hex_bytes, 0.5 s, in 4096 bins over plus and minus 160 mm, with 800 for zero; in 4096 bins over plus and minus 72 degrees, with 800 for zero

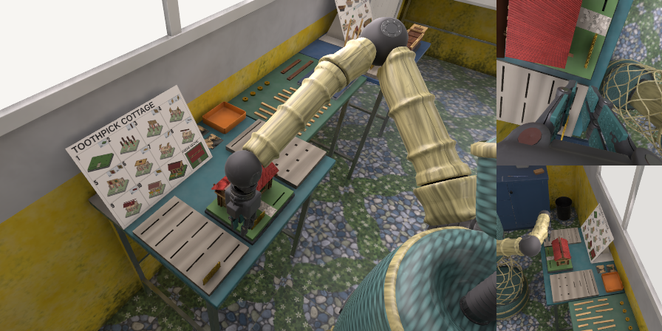R 7 774 509, 1 100 1, 80 0 -60, 21. Camera 890, 2 72 69, 100 -3 0

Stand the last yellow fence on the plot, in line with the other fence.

20B7F28DA8077FA802CFF
